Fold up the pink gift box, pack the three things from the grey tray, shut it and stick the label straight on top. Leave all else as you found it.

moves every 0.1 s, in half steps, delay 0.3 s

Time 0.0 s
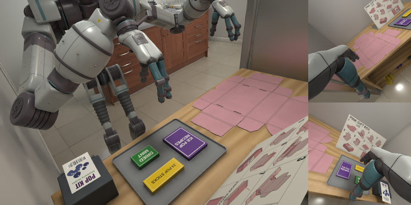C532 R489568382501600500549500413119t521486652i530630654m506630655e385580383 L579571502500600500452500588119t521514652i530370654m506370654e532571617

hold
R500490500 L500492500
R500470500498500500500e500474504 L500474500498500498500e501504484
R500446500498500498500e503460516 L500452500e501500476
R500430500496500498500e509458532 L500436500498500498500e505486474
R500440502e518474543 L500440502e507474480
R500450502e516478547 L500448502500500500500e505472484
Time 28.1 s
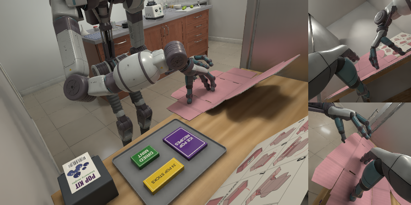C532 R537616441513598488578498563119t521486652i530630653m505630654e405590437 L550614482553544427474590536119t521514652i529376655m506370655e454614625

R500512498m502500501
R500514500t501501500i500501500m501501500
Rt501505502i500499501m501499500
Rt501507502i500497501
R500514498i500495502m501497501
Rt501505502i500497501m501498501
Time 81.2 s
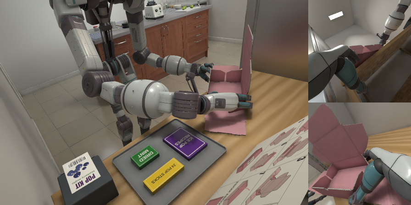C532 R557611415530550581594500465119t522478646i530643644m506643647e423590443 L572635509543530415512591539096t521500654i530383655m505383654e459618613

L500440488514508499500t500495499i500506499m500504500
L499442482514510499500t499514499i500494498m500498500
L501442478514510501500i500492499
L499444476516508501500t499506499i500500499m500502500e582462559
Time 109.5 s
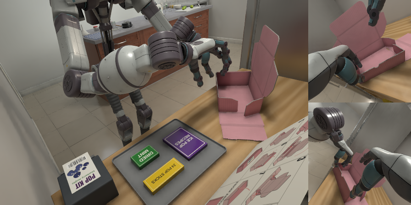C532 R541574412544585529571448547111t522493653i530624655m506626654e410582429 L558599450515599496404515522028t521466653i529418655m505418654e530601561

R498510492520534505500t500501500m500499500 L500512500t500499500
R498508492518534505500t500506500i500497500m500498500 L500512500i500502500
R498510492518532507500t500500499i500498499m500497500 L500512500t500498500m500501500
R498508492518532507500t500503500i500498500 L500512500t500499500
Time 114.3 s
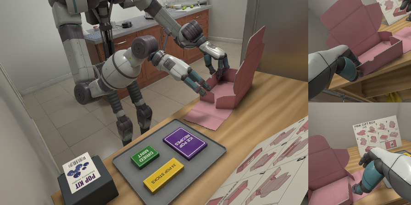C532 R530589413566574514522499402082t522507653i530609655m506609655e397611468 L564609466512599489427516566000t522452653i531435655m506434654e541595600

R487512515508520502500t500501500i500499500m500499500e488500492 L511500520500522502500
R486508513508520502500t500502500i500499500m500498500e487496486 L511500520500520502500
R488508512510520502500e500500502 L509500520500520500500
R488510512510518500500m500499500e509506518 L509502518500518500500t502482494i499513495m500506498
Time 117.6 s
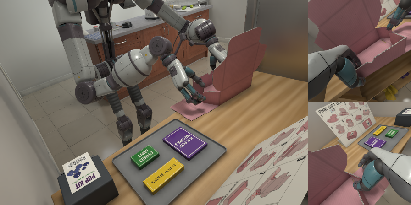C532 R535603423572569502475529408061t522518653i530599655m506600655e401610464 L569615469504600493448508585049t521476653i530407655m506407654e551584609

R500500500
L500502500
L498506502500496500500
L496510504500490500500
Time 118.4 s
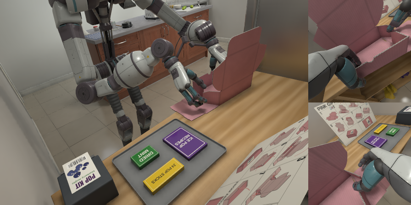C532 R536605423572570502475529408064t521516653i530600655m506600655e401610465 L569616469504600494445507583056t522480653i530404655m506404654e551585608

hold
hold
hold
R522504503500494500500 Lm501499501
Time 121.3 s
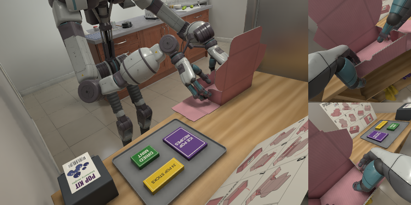C532 R543606434572569501474529408064t521516653i530600654m506600655e406607461 L569617469505600492444509582056t522480653i530404654m506403654e549586608

R434496490t500495500i500504500m500504500e440504494
R436498492t500498500i500501500m500501500e438502496
R440504502t500496500i500504500m500504500e440504502
R444508514t500499500i500501500m500501500e442506508
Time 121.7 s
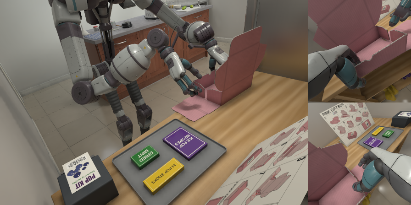C532 R531597431572569502475529408069t521513653i530603654m506603654e398607458 L569617469505600492444509582057t522480653i530404654m506403654e549586608

R449518532t500496500i500504500m500504500e445510518
R454522544t500499500i500501500m500501500e449512526
R458526552t500495500i500504500m500504500e449512530 Lm501501501
R458528552t500498500i500501500m500501500e449512532
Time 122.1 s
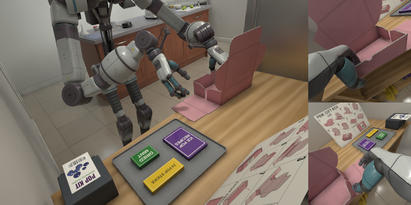C532 R518597431572569502475529408076t521510653i530606655m506606654e386608459 L569617469505600493444509582056t522480653i529404654m506403654e549586608

R456528552t500495500i500505500m500504500e449510532
R456528552t500499500i500502500m500501500e447508534
R456528554t500496500i500505500m500505500e447506534
R460524550t500493500i500506500m500507500e451504530
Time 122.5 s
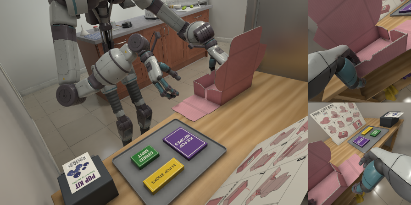C532 R509601441572569502475529408082t521507653i530609655m506609654e375610464 L569617469505600493444509582057t522480653i529404654m506403654e549586608

R475518533t500491500i500509500m500509500
R492506512 Lm500502501
hold
hold
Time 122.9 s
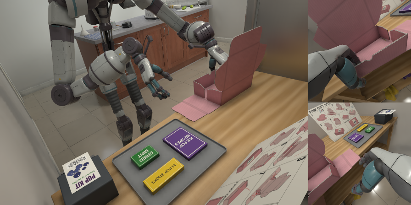C532 R499607451572569502474529408091t521503653i530614655m506614655e364611471 L569617469505600493444509582056t522480653i529404654m506403654e549586608

hold
hold
hold
Re503510530 Lm500502500
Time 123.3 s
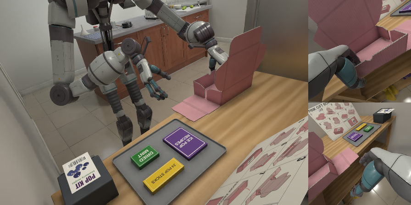C532 R498607453572569502474529408104t521496653i530620655m506620654e363612472 L569617469505600493444509582056t522480653i529404654m506404655e549586608

Re508522560
R502500502e513528580
Re517528581
R504500500500500500500e519526583 Li500500501
Re517520569
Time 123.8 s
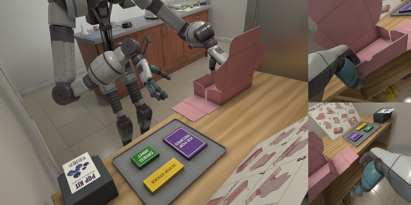C532 R498607453572569502475529408104t521496653i530620655m506620654e364614477 L569617469505600493444509582056t522480653i529404654m506404654e549586608

hold
Li501500500
hold
hold
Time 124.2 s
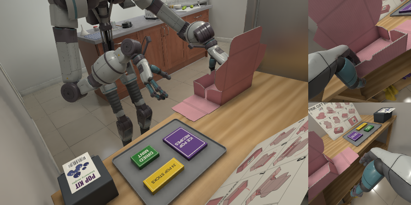C532 R498607453572570503475529408104t521496653i530620655m506620654e367618493 L569617469505600492444509582057t522480653i529404655m506403654e549586608

R496500496502486506500
R492502494505472514500
R490500488505464518500 Lm499502500
R490502488507464518500 Li500501500
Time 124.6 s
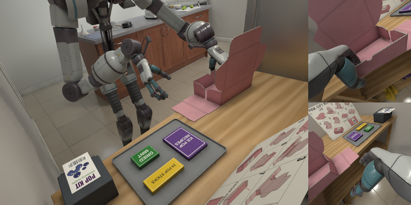C532 R498608453572570502475529408104t521496653i530620655m506620654e368619494 L569617469505600492444509582056t522480653i530404655m506404654e549586608

R490502490507464518500
R490502492507464518500e489474426 Lm500502501
R490502490505462516500
R490502488505462516500
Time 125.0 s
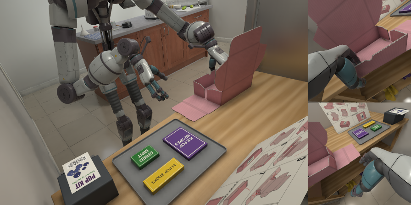C532 R496608452562576519492530405104t521496653i530620655m506620654e365616483 L569617469505600492444509582056t522480653i530404655m506404654e549586608

R490502488507462514500
R492502488506462512500
R490504488506462510500
R489504486506460508500
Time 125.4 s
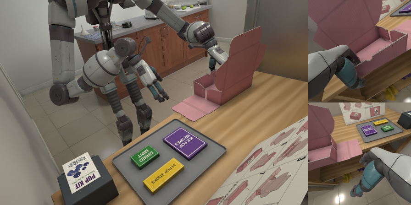C532 R493609452546581536513533407104t521496653i530620655m506620654e363610469 L569617469505600492444509582056t522480653i530404655m506404654e549586608

R489506484506460504500
R491504484506460500500
R489506484508462498500
R489506482508462498500
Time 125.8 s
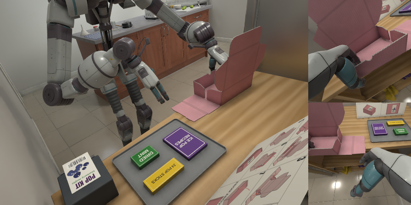C532 R490610450528582549535539415104t521496653i530620655m506620654e362605458 L569617469505600492444509582056t522480653i530404655m506404655e549586608

R489506482508462496500
R489506482506462494500
R489508482506462492500
R489512482506462490500
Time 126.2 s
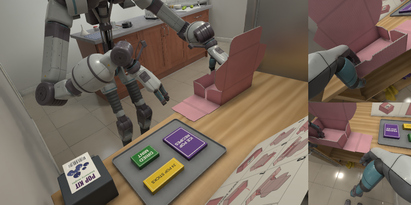C532 R488610448513580558557542430104t521496653i530620655m506620654e359599451 L569617469505600492444509582056t522480653i530404655m506404655e549586608

R489514482505464486500
R491514482505466482500 Lm501502500
R491516482505466478500
R493518480503468476500
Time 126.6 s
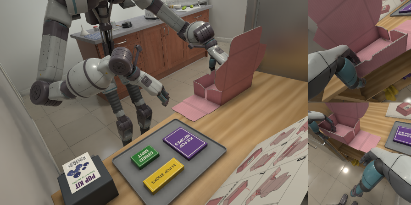C532 R485612445501577563576541450104t521496653i530620655m506620654e357595446 L569617469505600492444509582056t522480653i530404655m506404655e549586608

R493520480503470476500
R491520482503470476500
R491522484503470474500
R493520484503474474500
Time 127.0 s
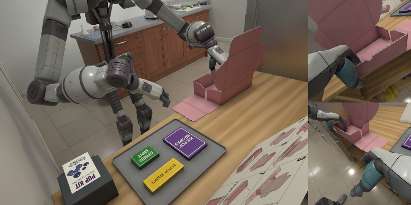C532 R483615441496576565591529471104t521496653i530620655m506620654e355594445 L569617469505600492444509582056t522480653i530404655m506404654e549586608

R498514490501484482500 Li499500500
hold
hold
Lm500501501
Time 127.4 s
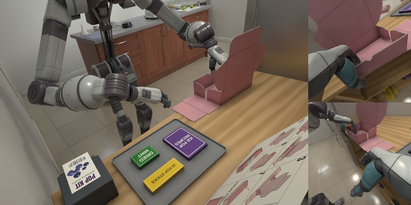C532 R481619438497575566599510493104t521496653i530620655m506620654e355595447 L569617469505600492444509582056t522480653i530404655m506404654e549586608

hold
R500506496500496494500
R498516492499488480500
R498524490499484470500
R500528492497484464500
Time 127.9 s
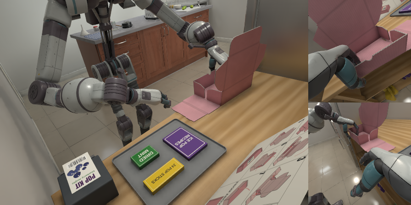C532 R481619438497576566599509494104t521496653i530620655m506620654e355595447 L569617469505600492444509582056t522480653i530404655m506404654e549586608

R500528492497486462500
R500528492497488462500
R500528494497488462500 Li500501500
R502528494495490462500
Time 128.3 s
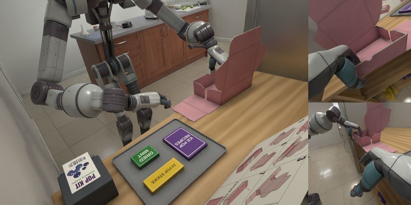C532 R481623436505576565599490503104t521496653i530620655m506620654e355598451 L569617469505600492444509582056t522480653i529404655m506404654e549586608

R502528496493494462500
R502528496491498462500 Li501501500
R504528498491502462500
R506528500489504464500
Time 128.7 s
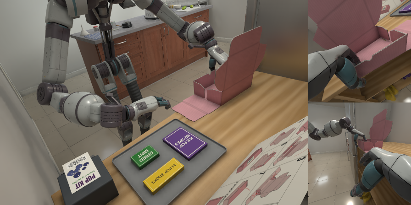C532 R481628435521575563593464512104t521496653i530620655m506620654e357603458 L569617469505600492444509582056t522480653i529404655m506404654e549586608

R506526502489508464500
R506524502487510464500
R506524504487512464500 Lm499501500
R508522504487514464500
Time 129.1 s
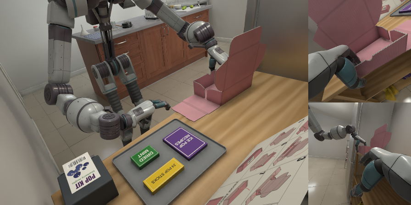C532 R483634434541571558580442515104t521496653i530620655m506620654e358608467 L569617469505600492444509582056t522480653i530404655m506404655e549586608

R508524506485516467500
R508522504485518469500 Li499500500
R508522504483522471500
R508520506483524475500
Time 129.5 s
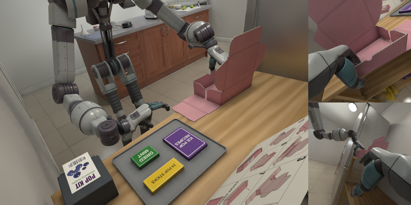C532 R485638434562562547564425515104t521496653i530620655m506620654e361614480 L569617469505600492444509582056t522480653i530404655m506404654e549586608

R508518508483526477500
R506516506483528477500e502512564 Lm501500501
R506516506483530479500e486504551 Li501500501
R506516506483530481500e477500541
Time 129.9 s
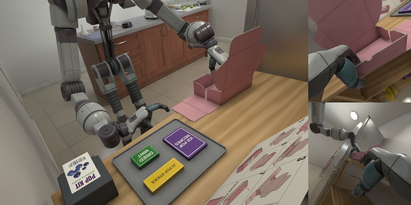C532 R487642434582551528548414516104t521496653i530620655m506620654e366619498 L569617469505600492444509582056t522480653i529404654m505404654e549586608

R510514502481530481500e485500537
R512518500481530481500e495502534
R528514487485528483500e521506521 Li500500499
R549510462489522486500e552508496 Lm500501500
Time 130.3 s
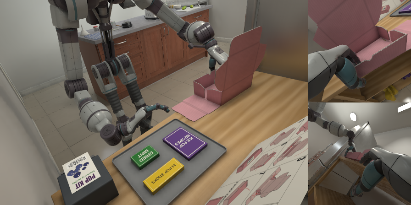C532 R488644434591541507539410518104t521496653i530620655m506620654e364619505 L569617469505600492444509582056t522480653i530404655m506403655e549586609

R550506454494512492500e559508482
R531504471e536504487
Re508502498
hold
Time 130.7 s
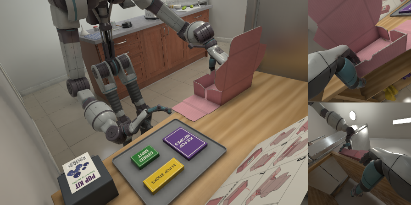C532 R493646430595529486531407521104t521496653i530620655m506620654e367620508 L569617469505600492444509582057t522480653i530404654m506403655e549586608

Li500498501
R502500498 Lm500501501
R514500487500498500500 Li499499501
R521494477500496500500t500501500i500498500m500499500
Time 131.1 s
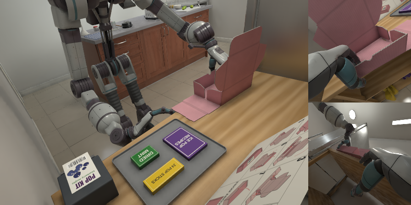C532 R497646427595528484531407521104t521496653i530620655m506620654e372621506 L569617469505600492444509582056t522480653i530404654m506403654e549586608

R517474479498496502500t500503500
R504456488498498504500t500501500i500499500e478494487
R496442496496500504500t500501500i500499500m500499500e464494493
R496438498496500504500t500505501i500496501m500497500e455492484
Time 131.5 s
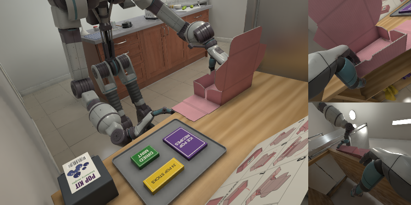C532 R499645425595527485530407522104t521496653i530620655m506620654e374621504 L569617469505600492444509582056t522480653i530404655m506403655e549586608

R502440498496498506500t500512501i500491501m500495500e455490474 Li500498500
R506440496496496510500t501516501i499490501m500495500
R508440498496494510500t501521500i499486500m500493500 Lm500502500
R510438498496494512500t501517500i500489500m500493500
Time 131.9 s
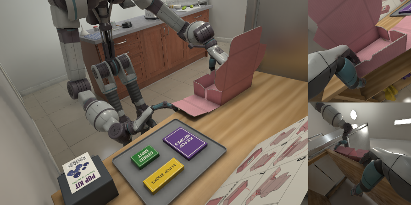C532 R499635423594530485533409524099t521498654i530618655m506618654e368620501 L569617469505600492444509582056t522480653i530404655m506403655e549586609

R514442501496492512500t500508499i500493499m500494500 Li500498500
R520442501495492514500t499487499i501507499m500501500e467476431
R524444501497490514500t499484499i500509499 Li500498500
R526444501497490516500t499493499i500501499m499497500
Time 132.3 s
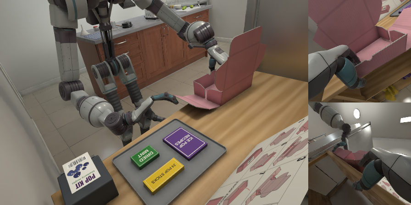C532 R501623423592537488539412528066t522520654i529603656m506609655e360617493 L569617469505600492444509582056t522480653i530404655m506404655e549586608

R528448505497490516500t500498500i500499500m499499500
R532452511497490516500t500501500i500499500m500499500 Li500497500
R536454513497492516500i500501500m500501500
R536456513497492516500t500502500i500498500m500499500e501458414
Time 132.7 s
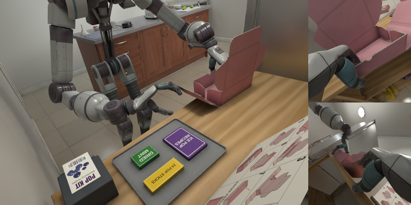C532 R505612423588546492546417533078t521509653i530608655m506607655e355612478 L569617469505600492444509582056t522480653i530404655m506403654e549586608

R538460513499492514500m500499500e507458420
R539468515499492514500t500507500i500495500m500497500 Li500499500m501502501
R541472519499494514500t501515499i500490500m500495499
R541474519498494512500t501516498i500490499m500493499
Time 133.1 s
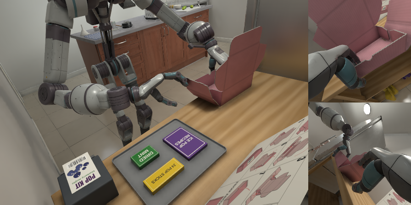C532 R512602426583556496553424538075t521510653i530606654m506605654e353604461 L569617469505600493444509582057t522480653i530403654m506404654e549586608

R541478519498494510500t501517498i500488499m500492499 Li500501500
R539484517500494508500t499495500i500502500m500499501
R537488517500494508500t499490501 Li500502500m500502501
R537490517502496506500i500507501
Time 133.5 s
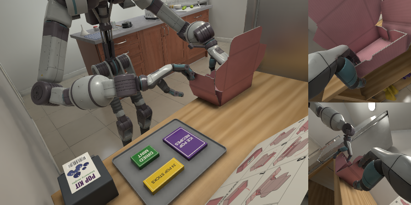C532 R519596430577563499558430541054t522523653i530596654m506599654e358597448 L569617469505600493444509582057t522480653i530402654m506404654e549586608

R543494524500498504500i500505500 Li500502500
R549504534i500504500
R551518536i500504500 Lm499501501
R547526532
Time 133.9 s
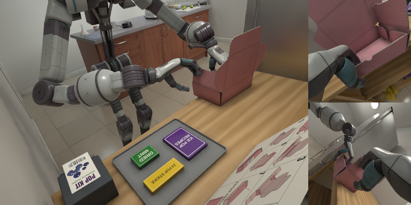C532 R527594434574567502560433543057t521519653i530596654m506598655e365595442 L569617469505600493444509582057t522480653i530403654m506404654e549586608

R535528519496500506500
R522520503492500512500i501503501
R510510494e511484478
Ri501500501
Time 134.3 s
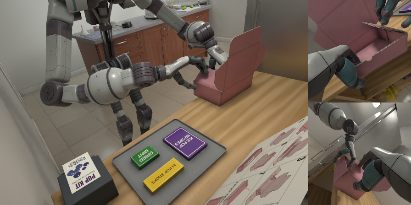C532 R536596440574568502560433543060t521518653i529598654m506598655e373597443 L569617469505600493444509582056t522480653i530404654m506404654e549586608

Ri500498500
hold
R502502500i500496499
Ri500496500 Lm501501500
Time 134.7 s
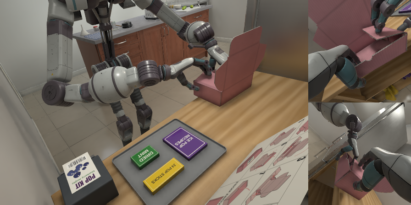C532 R538599440570572500564438545062t521518653i530603655m506598655e376595441 L569617469505600493444509582056t522480653i530404654m505404654e549586608

R506510498i500496500
R512520498i500496500
R516530497498500502500i500496499 Lm500501501
R516534495496500504500i500496499 Li500500501m500501501
